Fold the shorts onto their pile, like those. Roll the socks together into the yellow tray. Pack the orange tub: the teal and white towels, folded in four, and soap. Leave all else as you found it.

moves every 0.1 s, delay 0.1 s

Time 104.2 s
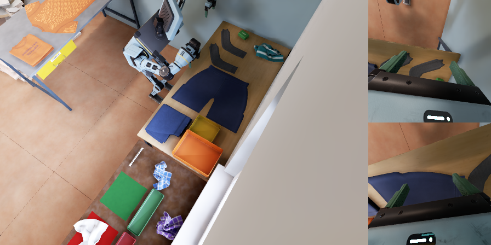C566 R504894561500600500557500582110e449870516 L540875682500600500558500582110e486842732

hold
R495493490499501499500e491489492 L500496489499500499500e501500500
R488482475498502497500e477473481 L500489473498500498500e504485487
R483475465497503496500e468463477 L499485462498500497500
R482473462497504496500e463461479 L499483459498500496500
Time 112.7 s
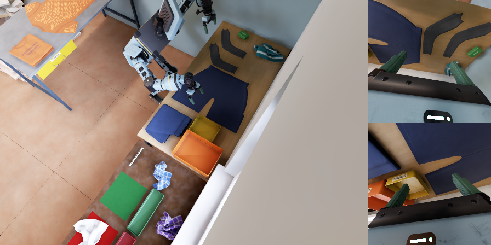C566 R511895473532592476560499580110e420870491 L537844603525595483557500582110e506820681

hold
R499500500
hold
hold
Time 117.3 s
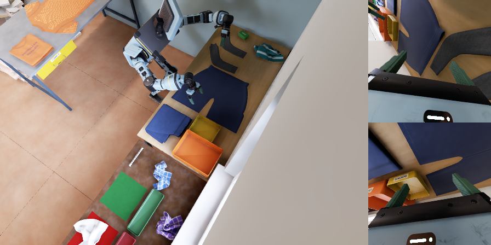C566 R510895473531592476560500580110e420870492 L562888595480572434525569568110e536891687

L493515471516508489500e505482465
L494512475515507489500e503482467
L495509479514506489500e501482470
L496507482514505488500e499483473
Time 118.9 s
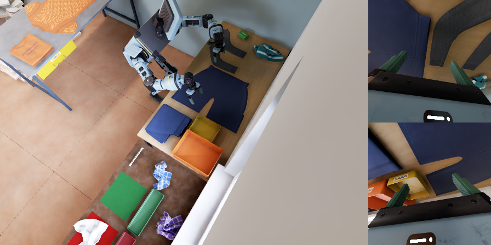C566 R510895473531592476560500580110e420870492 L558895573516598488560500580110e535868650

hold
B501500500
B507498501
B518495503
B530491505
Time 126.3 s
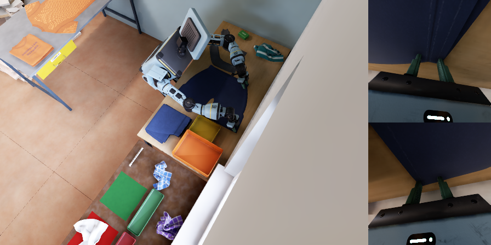C566 R589930422537590476553500585037e494887454 L616929521537590476554500584038e580887610

R500504499500500501495 L500504500500500501495
hold
R500505499500501500496 L500504500501500500496
hold
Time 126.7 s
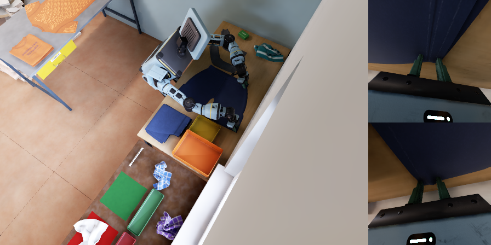C566 R589930422537590476553501585029e494886454 L617929521537590476554500584030e580887610

R500504499501500501495 L500505499500500501495
hold
R500505499500500500495 L500505500500500501495
hold
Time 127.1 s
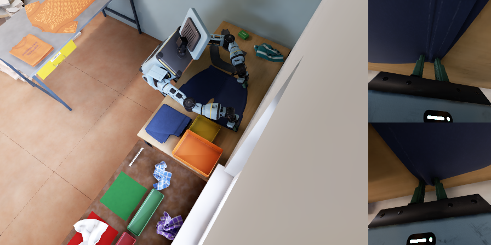C566 R589930422537590477553500585020e495886454 L616929521537590476554500584021e580887610

R500504499500500501496 L501504500500500501495
R500505499
R500505499500500500495 L501505500501500500495
hold
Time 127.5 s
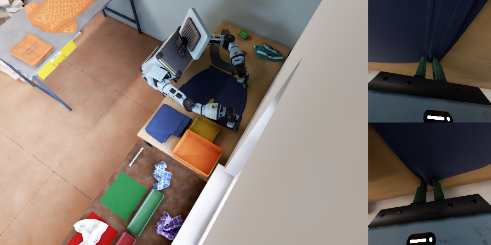C566 R589930422537590476553501585013e494886454 L616929521537590476554500584012e580888610

R500505498501501501496 L500505499500500501497
L500505500500500501500
R500504498500500500494 L501504500501500500497
R500504498500500500494 L501505500
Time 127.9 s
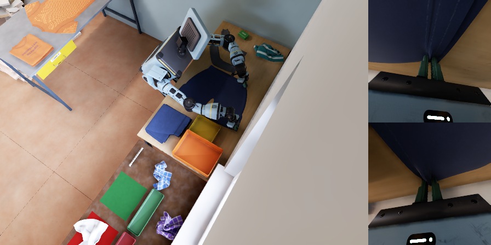C566 R589930422537590477554500584009e495886454 L616929521537590476554500584005e580888610

R500505498500500501495
R500505498500500501495 L501504501500499501500
hold
L501505500
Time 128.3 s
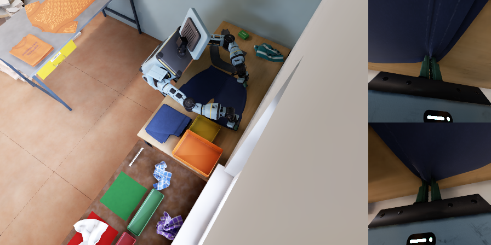C566 R589930422537590477553500585008e495887454 L616929521537590476554500584004e580888609

hold
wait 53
R495495501 L498498502
R490485504499501501500 L495491503501500501500
R489477506 L494486504
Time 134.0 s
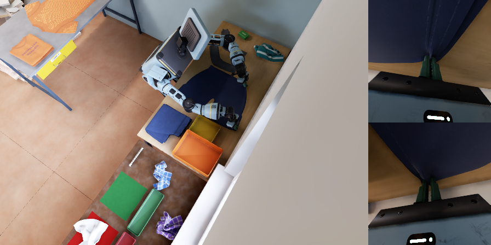C566 R588928423537590477553500585008e493886453 L616928521537590476554500584004e580887610

R489475507 L493484505
R489475507 L493484504501500500500
R488476508 L494484503
R482472511499500498500 L493485503499500499500
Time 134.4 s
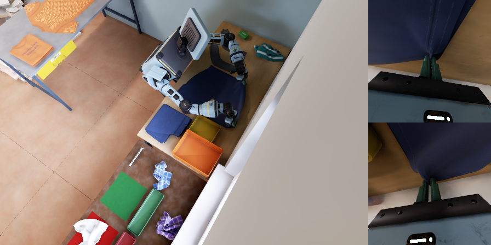C566 R583917426536590476554501584008e488883448 L613921523537590477554500584004e580884611

R476468515498500496500 L493485504498500497500
R473467516498500496500e472488481 L493485504498500496500
R473467517498500496500e476486485 L493485504498500495500
R473467517498500497500e477488488 L494486504497500495500
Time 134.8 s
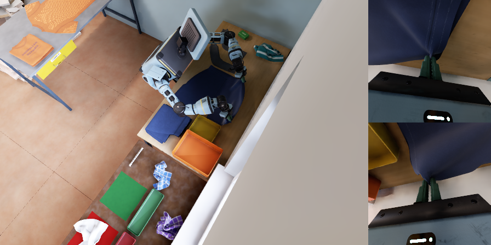C566 R573903432541587473554501584008e477878440 L610915525541588474554500584004e581882614

R474466517497500496500e479488491 L494485503497500496500e500493507
R474466517497500496500e481487491 L493485503498499496500e499490508
R473466517498499496500e481487493 L493485503498499496500
R473466517498499496500e483487495 L493486504497500496500
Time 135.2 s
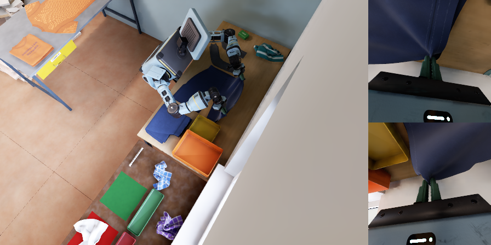C566 R561888440547583469554501584008e468873436 L606908526547583471553499585004e581879618

R475469515498500496500e485489496 L494486504497500496500
R485481510e491493498 L496492502
R495493503499500500500 L499497500500500499500
hold
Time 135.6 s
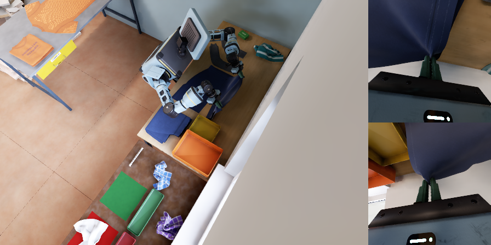C566 R552878445551580467554500584008e461868434 L604903528551580469553500585004e580877620

hold
hold
hold
hold
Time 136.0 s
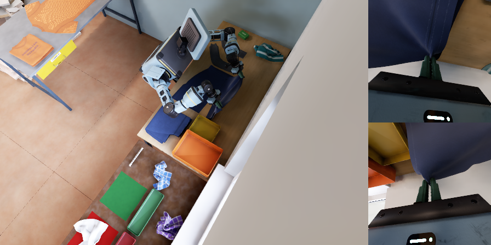C566 R552878445551580467554501584008e461868434 L604903528551580469553499585004e580877620

hold
hold
hold
hold
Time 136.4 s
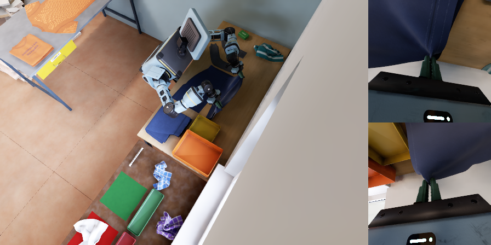C566 R552878445551580467553501585008e461868434 L605904528551580469553499585004e580877620

hold
hold
hold
hold
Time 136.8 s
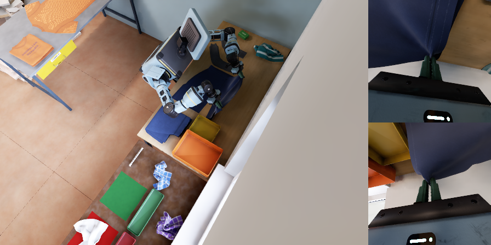C566 R553878445551580467553501585008e461868434 L605904528551580469553499585004e580877620

hold
hold
B495500500
B485500500
L498499501 B473501499
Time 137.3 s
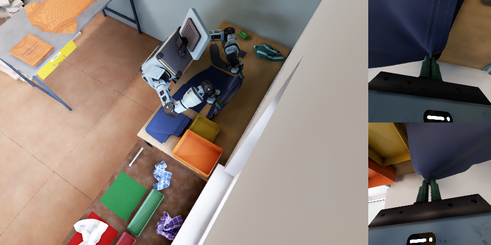C566 R552878446550580467553501584008e461868434 L604904528551580469553499585004e580877620

B461501499
B451501498
B443501498
B439501498
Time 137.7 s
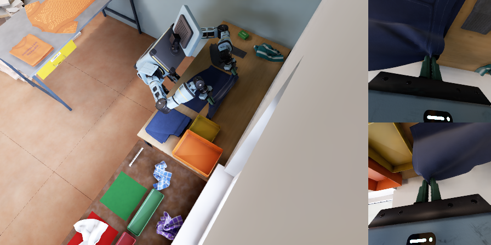C566 R535878455550580467554501584008e447868443 L588904537551580469553499585004e566877628

B438501499
B440502499
B443502498
B450501498
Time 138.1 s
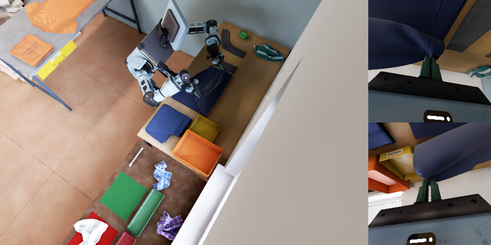C566 R511878469551580467554501584008e423868457 L564904551551580468554499584004e544877642

B459500499
B470500499
B483501499
hold
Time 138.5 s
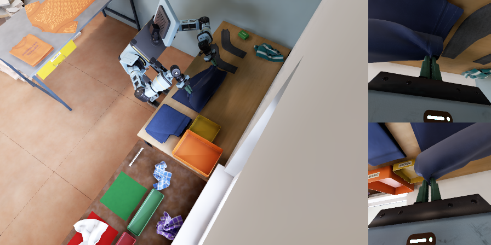C566 R496877478551579466555501584008e406868467 L549903560551580468554499584004e528877652

hold
hold
hold
hold
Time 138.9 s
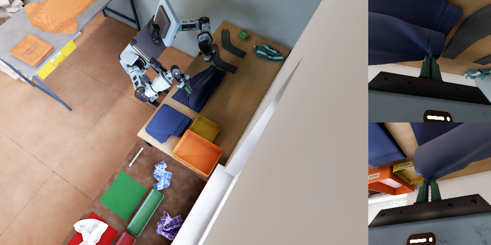C566 R497878478550580466555501584008e405868468 L550904559550580468554499584004e527877652

hold
hold
hold
hold
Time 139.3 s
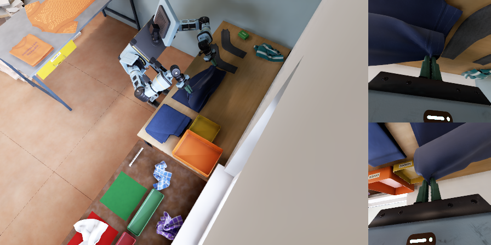C566 R497878478550580466555501584008e405868468 L550904560550580468554499584004e527877652

hold
hold
hold
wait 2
R492511506498500497500 L500503501497500496500
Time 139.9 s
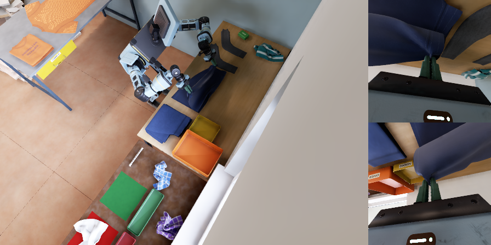C566 R497878478550580466555501584008e405868468 L550904560550580468554499584004e527877652

R484522511496500494500 L500507502495500491500
R480526512496499493500 L499508503494499490500
R481525512497499493500 L498507502494499490500
R481526512496499493500 L499508502494500490500
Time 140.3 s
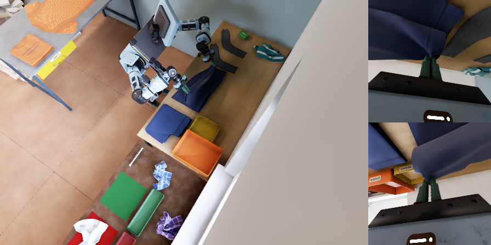C566 R491885482556574463554501584008e398874465 L549906560558572463554499584004e527880656

R481525512496499494500 L499508503494500490500
R481525513496500494500 L499507503494499490500
R482525512497500494500e482510497 L499507503494499491500
R485524509498500496500 L499508502496500495500
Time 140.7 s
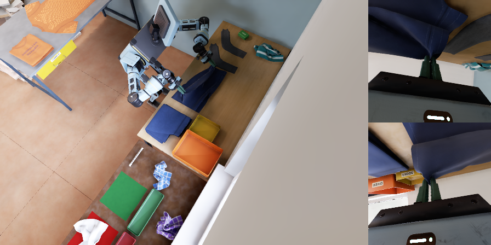C566 R482897487564565459553500585008e389881463 L549909561569559457553500585004e527885660

R488523508 L499509502499500498500
R489523507 L499509502
R489522506 L499509503
R488522507 L499508503e500501504
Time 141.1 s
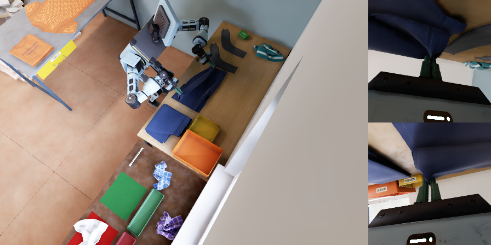C566 R477907491567562458553500585008e384885462 L548913562571554456553500585004e527888662

R489521507 L499508502e500500502
R494512503 L499505501
R498504501
hold
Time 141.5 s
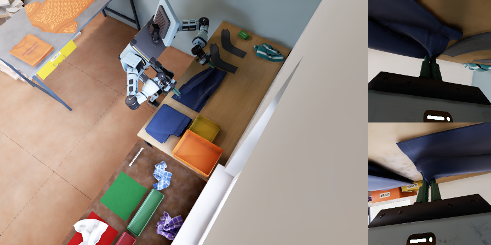C566 R473915494567562458553500585008e382889462 L548916563571554455553500585004e527889663

hold
hold
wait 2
R504488497498500498500 L506490497
R508476495497500496500 L511481493
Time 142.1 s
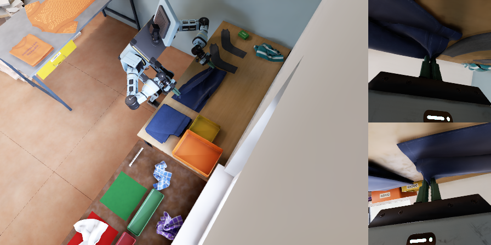C566 R473915494567562458553500585008e382889462 L548916563571554456553500585004e527889663

R509472494497500495500 L512478492
R509474494497500495500e500489499 L512480492
R510483493497500497500 L514487492
R512495493 L516496491
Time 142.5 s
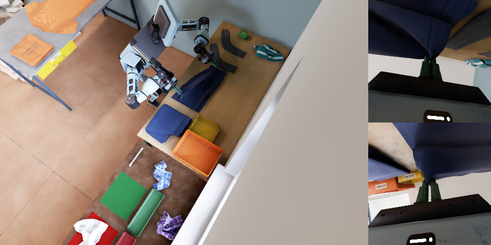C566 R477903491571555456553500585008e383885462 L553907559571554456553500585004e527885660

R513500492500500500500 L517500490
R513500492 L517500490e501498494
R512500492 L517500491e500497492
R511501493 L516501492
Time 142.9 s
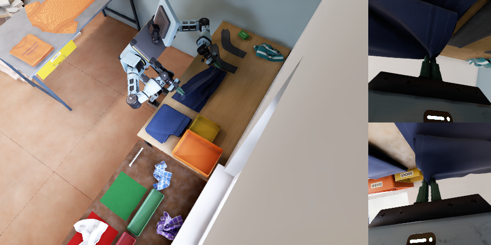C566 R483903488571555456553500585008e386885462 L560907555571554455553500585004e527885656

R504507498 L509505496
R496516503 L500512500
R493518505 L497513503
R493517504 L497513503
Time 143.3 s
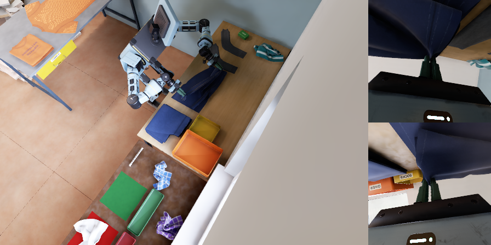C566 R484907488571554456553500585008e386886462 L563909553571554455553500585004e527886654

R493518504 L497514503
R493517504 L498513502
R495510503 L499507501
L500502501
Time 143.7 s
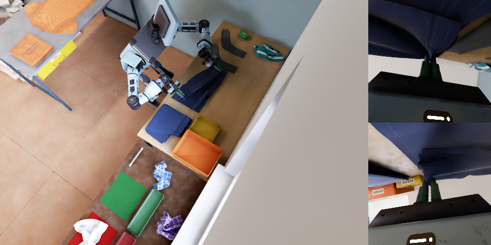C566 R481914490571554456553500585008e385890462 L562915554571554455553500585004e527889656

hold
hold
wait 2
R507482495 L504491498
R514464490e509482500 L508482495e501488495
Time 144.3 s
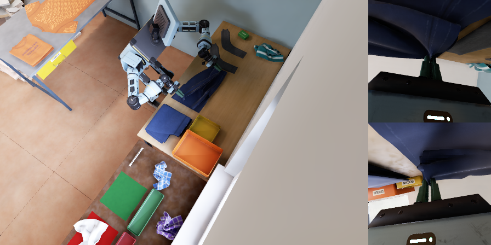C566 R481914489571555456553500585008e384891462 L562915554571554455553500585004e527889656

R517457489e511479500 L509478494
R517456490e513479502 L509479494
R517457490 L509478494
R518458488 L509480494
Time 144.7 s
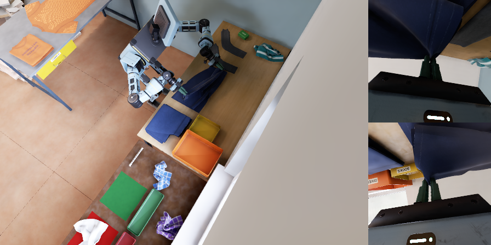C566 R489895485571555455553500585008e389883462 L566906551571554456553500585004e527884653

R525467484501500502500 L512485492501500502500
R534476479502500504500 L516489490503500505500
R538480477503500505500e528486509 L518491489503500506500
R538480477503500505500e529484511 L518491489503500505500
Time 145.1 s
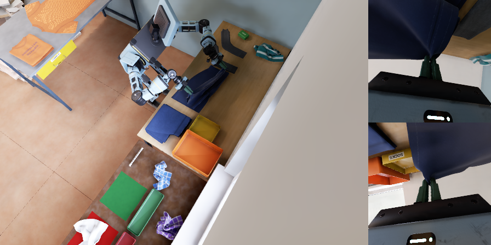C566 R501882477568559457553501585008e398877465 L572899547568559457553500585004e527881648

R537479477503500504500 L517491490503500505500
R537480477503500505500 L517492490503500505500
R535481478502500505500 L517491490503500505500
R533482480502500504500 L516492490503500505500
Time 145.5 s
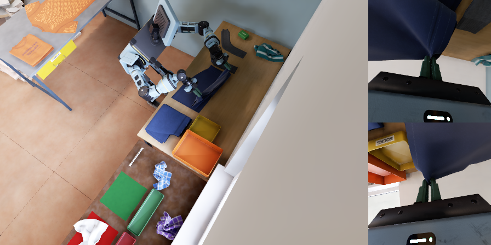C566 R517873467563567461553500585008e412870471 L580896542563566460553500585004e526877639

R529484482502501503500 L513493492503500504500
R525486484502501503500 L510494493502500503500
R523487486501500503500 L510494494502500503500
R519489488500500502500 L509496495
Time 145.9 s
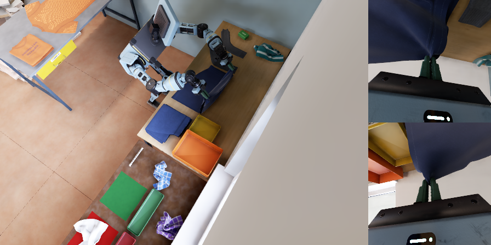C566 R530866459559572464553500585008e427863481 L585893539559572463553500585004e523873628

R510494493 L504498498501500501500
hold
hold
L500499500
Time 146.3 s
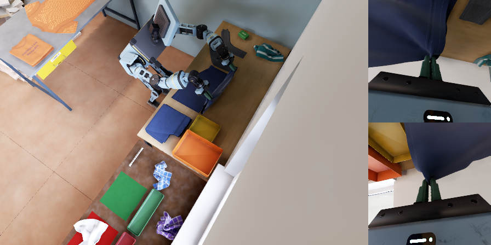C566 R533864457558573464553501585008e434859489 L587892538557573464553500585004e521872624

hold
hold
L500500500
hold
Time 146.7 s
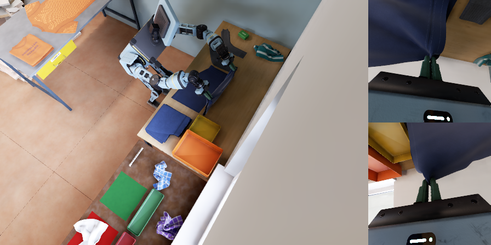C566 R533864457558573464553501585008e434860488 L587892538558573464553500585004e521872624

hold
hold
hold
hold
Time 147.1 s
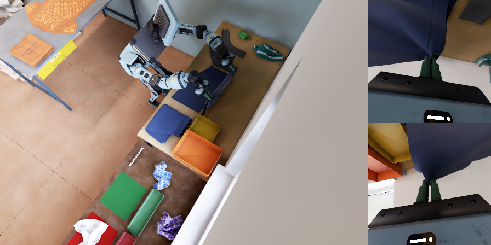C566 R533864457558573464553501585008e434860488 L587892538558573464553500585004e521872624

hold
hold
hold
hold
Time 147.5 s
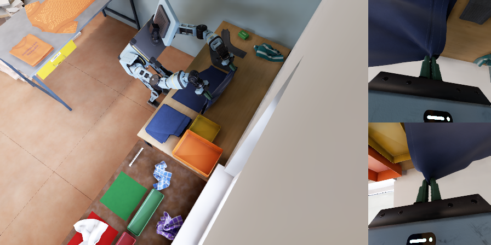C566 R533864457558573464553501585008e434860488 L587892538558573464553500585004e521872624

hold
hold
hold
hold
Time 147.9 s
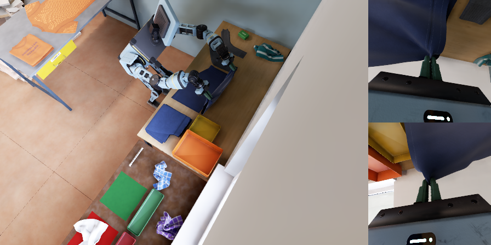C566 R533864457558573464553501585008e434860488 L587892538558573464553500585004e521872624

hold
hold
hold
R493507504499500498500 L497504502499500498500
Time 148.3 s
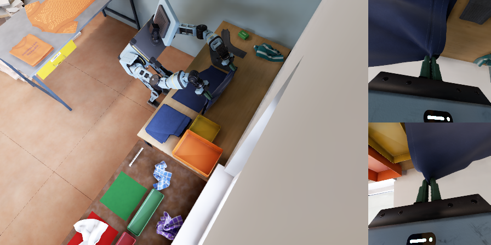C566 R533864457558573464553501585008e434860488 L587892538558573464553500585004e521872624

R486515508498500496500e474515471 L494508504497500496500
R482520509497500496500 L492510504497500495500e508508521
R481520512497500495500 L491510505497499495500e506505521
R480521513497500495500 L491509505496500494500
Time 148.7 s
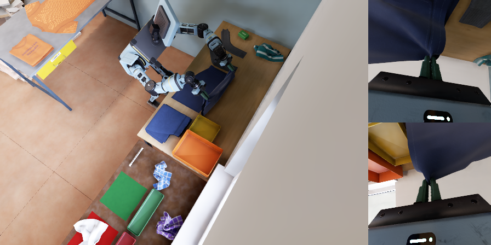C566 R528871460562568461553501585008e425865479 L584895539562568462553500585004e523875630

R480522512498500495500 L491512505496500494500
R481523512498500495500 L491512505497500495500
R481522512497500495500 L491511505497500495500
R480521512496500495500 L491510506497500495500
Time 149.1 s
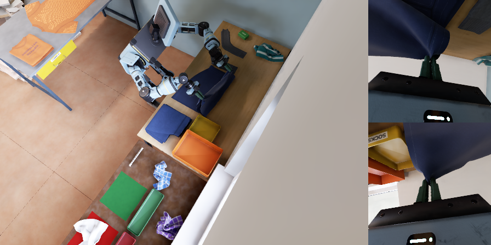C566 R519880466567561458553500585008e413873470 L580900542568560458553500585004e526879639

R480521512497500495500 L491510506497500494500
R480521513498500496500 L490510506498500496500
R479521513 L489510507499500498500
R477520514e484506495 L487510508
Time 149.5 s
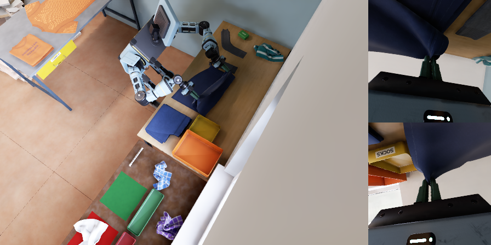C566 R510889471571554455553500585008e403880466 L576904544572554456553500585004e527883645

R477521515e483505495 L487510509
R477520515 L487509509
R477521514 L487509509
R477521514 L486509508e500501509
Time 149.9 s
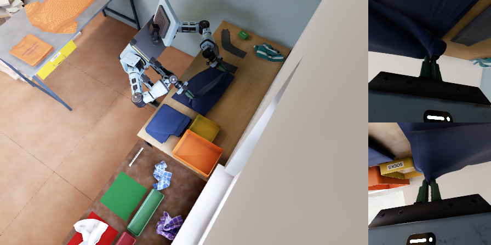C566 R500898478571554455553500585008e396883464 L570909549572553455553500585004e527885650

R477521514 L487509508
R477520514 L487508508
R477520515 L487510508
R477520514 L487509509
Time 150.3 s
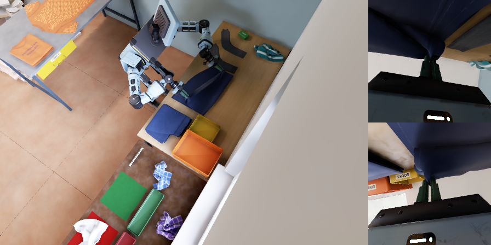C566 R490908484571554455553500585008e390887462 L564913552572553455553500585004e527887654

R478521514e491506500 L486510509
R484515511 L490506506
R493506505
L500501500
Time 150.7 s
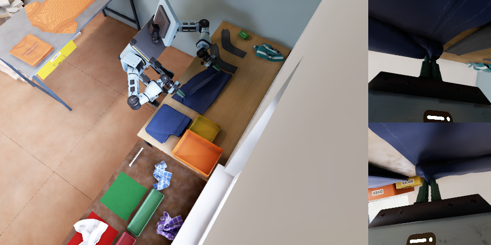C566 R482915490572554456553500585008e385891462 L559916556572553455553500585004e527889657

hold
hold
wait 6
R495500502 L496500503
R491501504 L492500506500500501500
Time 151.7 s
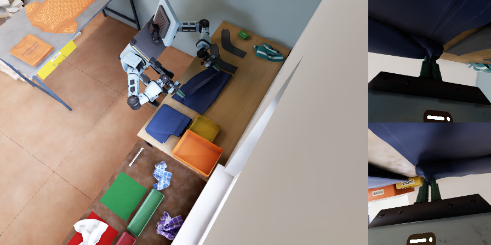C566 R482915490571554456553500585008e385891462 L559916555572553455553500585004e527889657

R490501505 L491501507
R492501505500500500514 L492501507500500500513e500497506
R495500503500500500509 L495500505
R497498502500501501518 L497498502500500500521
